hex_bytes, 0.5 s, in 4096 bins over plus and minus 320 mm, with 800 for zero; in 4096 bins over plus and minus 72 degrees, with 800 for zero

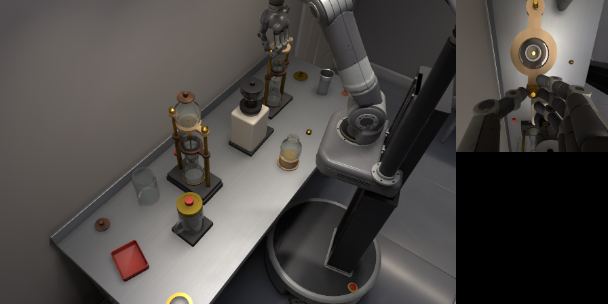R 191 909 1336, 0 100 0, 76 0 -65, 20, tips 0 -21 176, 30 16 177, 0 23 179, -30 15 177. Base. Camera 2064, 1 77 64, 100 -1 0

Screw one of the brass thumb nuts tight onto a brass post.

80D8087FC8057FFE2CF7A80080080080080B8068007FD7FF800800800800800800
